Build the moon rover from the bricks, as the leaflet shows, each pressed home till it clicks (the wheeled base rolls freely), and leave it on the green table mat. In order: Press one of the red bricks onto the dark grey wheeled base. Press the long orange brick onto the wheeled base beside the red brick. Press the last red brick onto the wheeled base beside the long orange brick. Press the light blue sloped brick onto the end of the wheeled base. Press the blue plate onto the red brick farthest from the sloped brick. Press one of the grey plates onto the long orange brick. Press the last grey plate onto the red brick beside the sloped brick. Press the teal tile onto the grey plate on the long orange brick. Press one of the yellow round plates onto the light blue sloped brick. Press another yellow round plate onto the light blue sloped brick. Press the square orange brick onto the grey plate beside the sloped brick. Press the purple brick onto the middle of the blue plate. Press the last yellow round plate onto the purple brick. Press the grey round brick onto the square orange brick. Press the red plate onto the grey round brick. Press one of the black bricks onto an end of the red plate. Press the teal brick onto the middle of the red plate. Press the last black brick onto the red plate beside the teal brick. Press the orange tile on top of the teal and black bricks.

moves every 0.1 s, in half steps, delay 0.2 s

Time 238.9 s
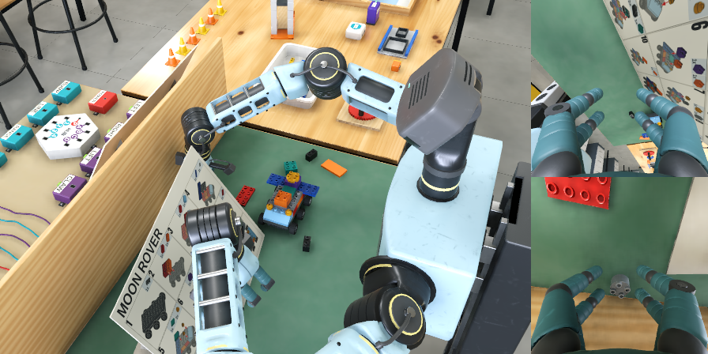C545 R446763498488599503477500403044t518470631i519530631m481530631r481471631e524683509 L480722402517597520426500567043t519530631i519471631m481470631r481530631e487679317

hold
hold
hold
Rt500506500i500494500m500494500r500506500
Rt500512500i500488500m500488500r500512500
Rt500512500i500488500m500488500r500512500
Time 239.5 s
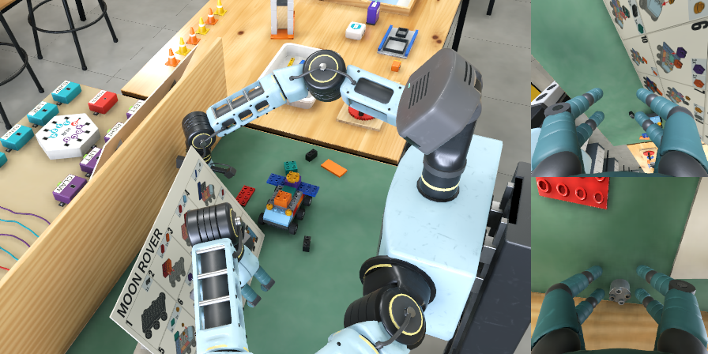C545 R446764498488599503477500403044t518470631i519530631m481530631r481471631e524684509 L480722402517597520426500567043t519530631i519471631m481470631r481530631e487679317

Rt500510500i500489500m500489500r500511500
Rt500503498i500494497m500492497r500508497
Rt500509495i500484492m500479491r500520491
Rt500515491i500474485m500468483r500532483
Rt500516492i500475486m500466481r500534481
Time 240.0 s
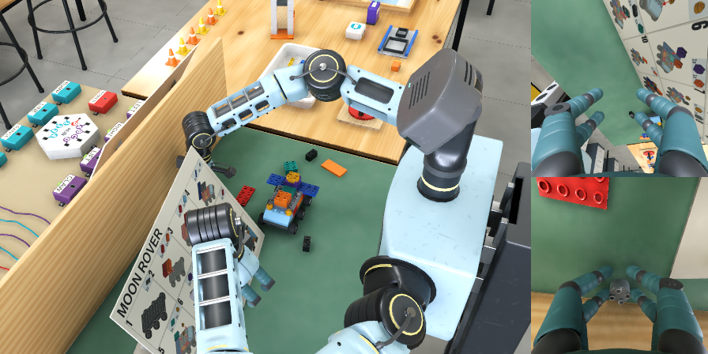C545 R446764498488599503477500403015t518484630i519515630m481522632r481479632e524684509 L480722402517597520426499567043t519530631i519471631m481470631r481530631e487679317

Rt500509496i500485492m500466482r500534482
Rt500503499i500495498m500474488r500526488
Rt500496502i500505503m500483494r500517494
Rt500490504i500514505m500493498r500507498
Rt500488504i500517506m500498499r500503499
Rt500495501i500508502m500491497r500509497
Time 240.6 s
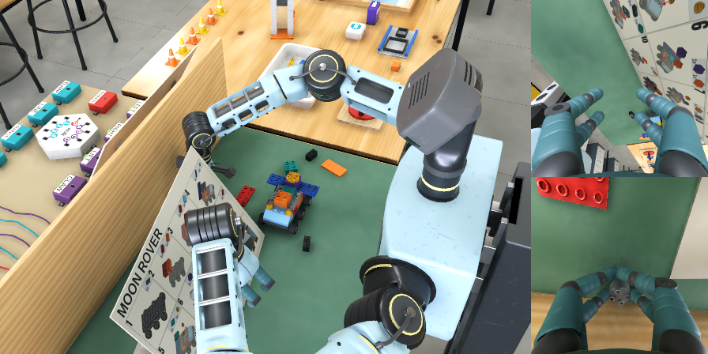C545 R446764498488599503477500403000t518489627i519505625m481521631r481479631e524684509 L480722402517597520426500567043t519530631i519471631m481470631r481530631e487679317

Rt500509496i500489495m500477491r500523491
Rt500520491i500473485m500465482r500535482
hold
Rt500509496i500486492
Rt500502499i500496498m500474488r500526488
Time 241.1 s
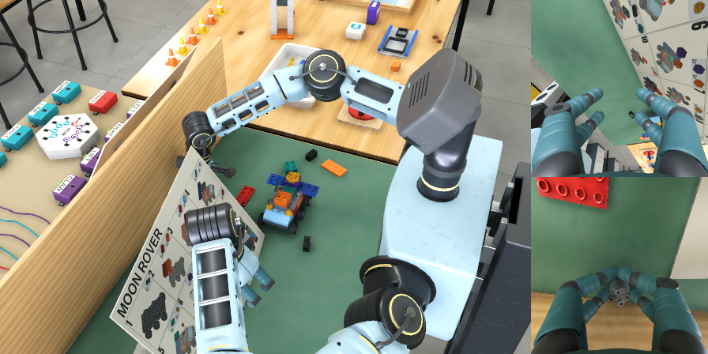C545 R446764498488599503477500403000t518492625i519503623m481521631r481479631e524684509 L480722402517597520426500567043t519530631i519471631m481470631r481530631e487679317

Rt500496502i500505503m500483494r500517494
Rt500489504i500514506m500493498r500507498
Rt500488504i500517506m500498499r500503499
Rt500499500i500502500m500484494r500516494
Rt500513495i500482491m500471487r500529487
Rt500519491i500473485m500465482r500534482
Rt500513494i500480489
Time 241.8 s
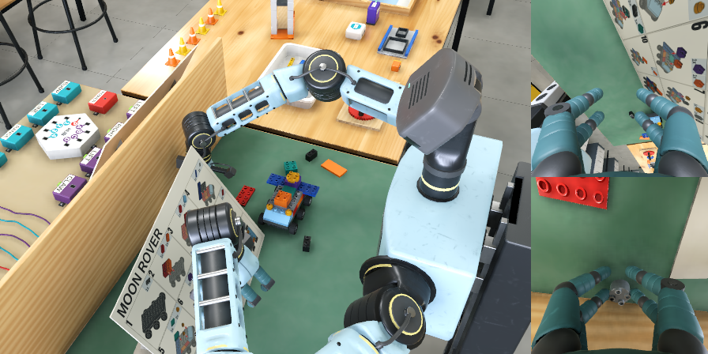C545 R446764498488599503477500403018t518482629i519516629m481522631r481479631e524684509 L480722402517597520426500567043t519530631i519471631m481470631r481530631e487679317

Rt500505497i500492495m500470485r500530485
Rt500499501i500501501m500479492r500522492
Rt500492503i500510504m500488496r500512496
Rt500487505i500519507m500498500r500502500
Rt500493502i500511504m500492497r500509497
Rt500507497i500492496m500478491r500523491
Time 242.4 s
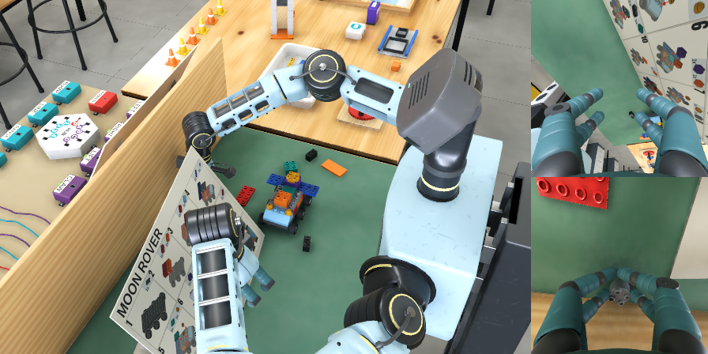C545 R446764498488599503477500403003t518487627i519507625m481521630r481479631e524684509 L480722402517597520426500567043t519530631i519471631m481470631r481530631e487679317

Rt500519491i500474486m500466482r500535482
hold
Rt500509496i500486492
Rt500501500i500496499m500474489r500526488
Rt500495503i500505503m500483495r500517494
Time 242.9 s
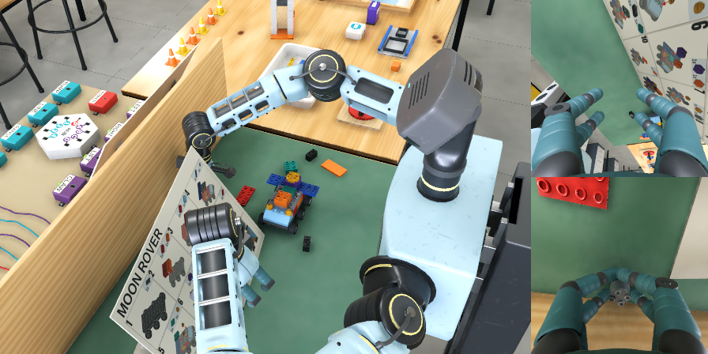C545 R446764498488599503477500403000t518492625i519503623m481521630r481480631e524684509 L480722402517597520426500567043t519530631i519471631m481470631r481530631e487679317

Rt500489505i500514506m500493499r500507498
Rt500488504i500517505m500497499r500502499
Rt500499500i500502501m500484495r500515495
Rt500513494i500483491m500471487r500528487
Rt500519491i500474486m500465482r500535482
Rt500514493i500480488m500466482r500534482
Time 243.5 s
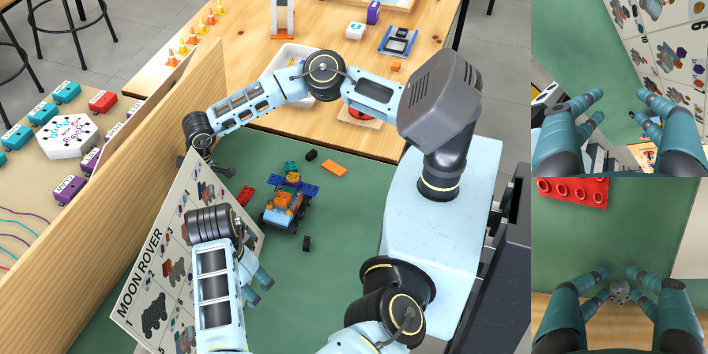C545 R446764498488599503477500403008t518486628i519510627m481521631r481479631e524684509 L480722402517597520426500567043t519530631i519471631m481470631r481530631e487679317

Rt500505498i500492496m500470485r500530485
Rt500498501i500501501m500478491r500522491
Rt500492503i500510504m500488496r500512496
Rt500487504i500518506m500498499r500502499
Rt500493503i500511505m500492498r500508498
Rt500507498i500492497m500478491r500523491
Rt500519491i500474486m500466482r500534482
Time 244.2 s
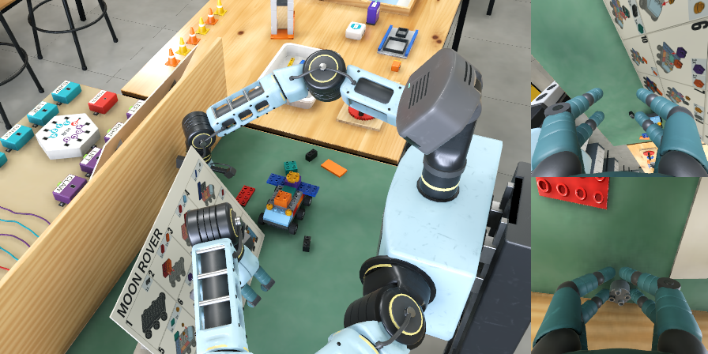C545 R446764498488599503477500403009t518485628i519510626m481521631r481479630e524684509 L480722402517597520426500567043t519530631i519471631m481470631r481530631e487679317

Rt500517492m500466482r500534482
Rt500509496i500486492
Rt500501500i500496499m500474489r500526489
Rt500495502i500505502m500483494r500517494
Rt500489504i500514505m500493498r500507498
Rt500488505i500517506m500497500r500502500
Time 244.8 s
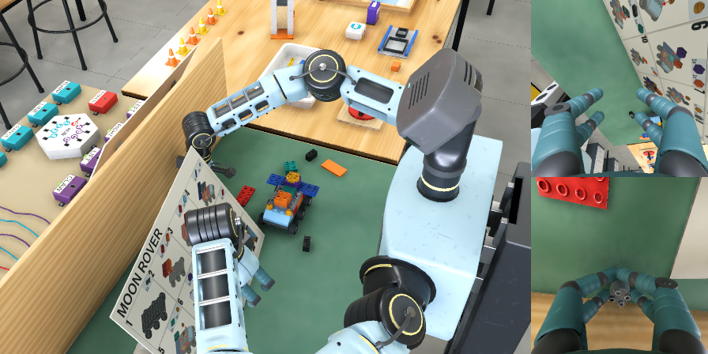C545 R446764498488599503477500403000t518492626i519503624m481521630r481480630e524684509 L480722402517597520426500567043t519530631i519471631m481470631r481530631e487679317

Rt500499501i500502501m500484495r500515495
Rt501513494i500483491m500471487r500529487
Rt501520491i500474486m500466482r500535482
Rt500514493i500480489r500534482
R510494497t500505497i500491495m500469484r500531484
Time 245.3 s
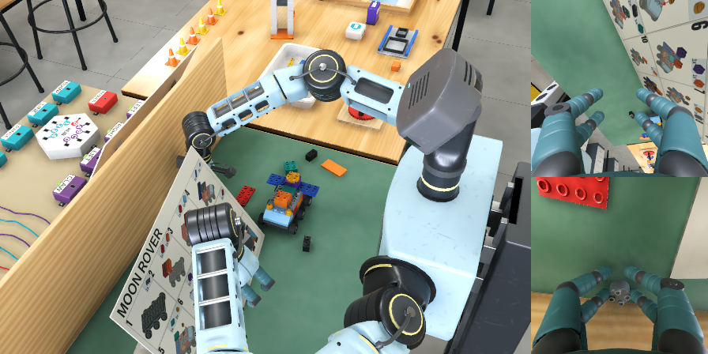C545 R446764498488599503477500403008t518486628i519510627m481521631r481479631e524684509 L480722402517597520426500567043t519530631i519471631m481470631r481530631e487679317

R519490494t500499501i500500501m500478491r500523491
R534490488t500493503i500509504m500487496r500513496
R549494481t500487505i500518507m500498499r500503499
R558498479t500492503i500513505m500493498r500507498e528480531
R562500476t500505498i500494497m500479492r500521492e528484531
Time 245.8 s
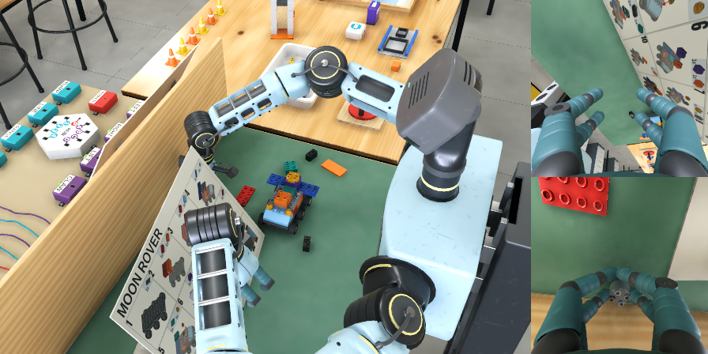C545 R448763497488599503477500403000t519489627i519504624m481521631r481479631e526682511 L480722402517597520426500567043t519530631i519471631m481470631r481530631e487679317

R550504479t500518491i500476486m500467483r500533483
R537508485t500518492i500475486m500466482r500534482
R522508491t500510495i500485491
R512504497t500502500i500496499m500473488r500527488
Rt500496502i500505503m500482494r500518493
